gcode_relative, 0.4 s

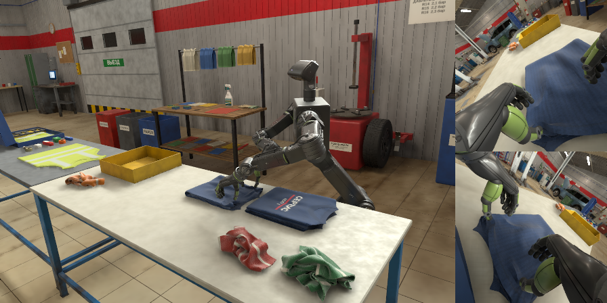R 347 234 55, 14 10 -98, 99 4 15, 50, tips 15 15 124, 21 79 125, 4 80 125, -12 80 121, -28 82 109. L 436 375 58, 8 -15 -99, -92 37 -13, 50, tips 15 -15 125, 21 -80 125, 4 -79 125, -13 -80 121, -27 -82 110. Base. Camera 221 1843 729, 13 -95 -29, -99 -12 -6

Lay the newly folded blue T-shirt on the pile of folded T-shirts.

T1 G91 G1 X-0.8 Y-0.5 Z15.9 A0.0 B0.0 C0.0 S50.2
T2 G91 G1 X0.2 Y0.0 Z16.0 A0.0 B0.0 C0.0 S50.0
